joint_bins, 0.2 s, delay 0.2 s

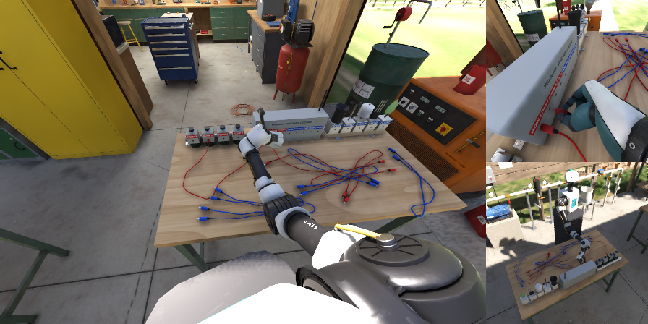R joints 34 6 63 -37 -72 122, 624 -407 65, 63 -10 -77, -26 -96 -8, 2, tips 17 35 124, 16 58 126, 7 45 63, -10 43 56, -22 42 51. Torso joints 395. Base. Head -22 48. Camera 71 -33 635, 61 -25 -75, -37 -93 0

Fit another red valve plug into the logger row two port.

131 128 123 128 130 129 0 128 128 128 128 128 128 128 128 128 128 128 128 128 128 128 128 128 128 128 128 128
